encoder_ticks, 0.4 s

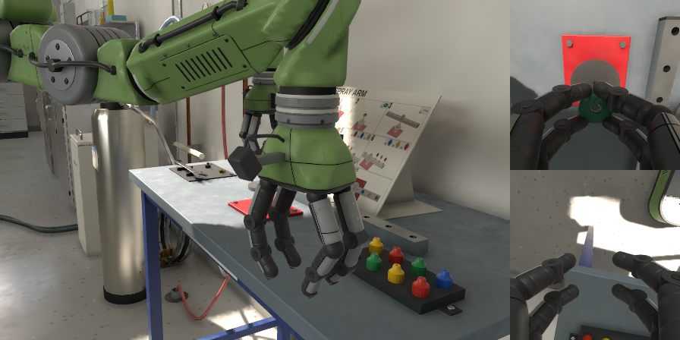R joints 61 -13 83 36 130 135 -37, 293 -580 124, 0 0 -100, -26 97 0, 35, tips 18 -25 147, 18 25 147, -18 25 147, -18 -25 147. L joints -31 26 35 50 123 144 -26, 541 -83 133, 0 0 -100, 100 0 0, 0, tips 21 6 144, 18 -11 145, -18 -14 146, -18 16 147. Torso joints 746. Base. Camera 44 -926 328, 48 85 -23, 87 -49 1
2744,1899,2994,2461,3524,3588,1631,35,18,-25,147,18,25,147,-18,25,147,-18,-25,147,1692,2348,2442,2616,3445,3686,1752,0,21,6,144,18,-11,145,-18,-14,146,-18,16,147,746,0,0,2048

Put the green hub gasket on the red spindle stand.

2744,1900,2994,2461,3524,3588,1631,35,18,-25,147,18,26,147,-18,26,147,-18,-26,147,1692,2354,2367,2641,3511,3598,1817,0,19,-1,141,18,2,139,-18,2,139,-18,-1,139,746,0,0,2048
